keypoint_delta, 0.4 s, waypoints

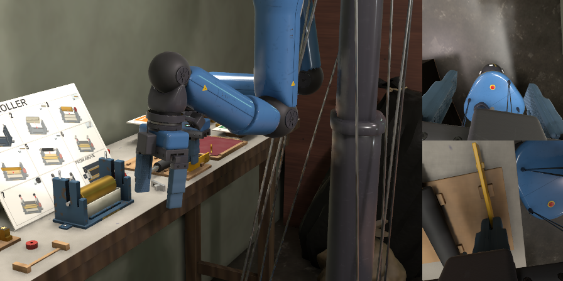R -57 583 1863, 1 100 1, 88 0 -47, 3. L -100 429 1161, -11 99 -8, -62 0 79, 94. Camera 624, 0 27 96, 100 0 0

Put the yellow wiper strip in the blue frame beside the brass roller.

R496467492504499498496499502 L500500500
